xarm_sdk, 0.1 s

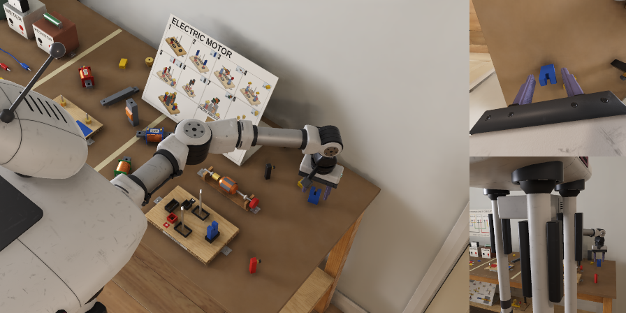R 872 -201 853, 1 1 -100, -27 96 0, 52. Base. Camera -135 -620 2277, 52 37 -77, 63 -78 5
arm.set_servo_cartesian([872.1, -201.2, 852.6, 179.8, 0.5, -164.3])
arm.set_gripper_position(404)
base.move(0.0, 0.0, 0.0)

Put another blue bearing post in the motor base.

arm.set_servo_cartesian([872.1, -201.2, 848.6, 179.8, 0.6, -164.3])
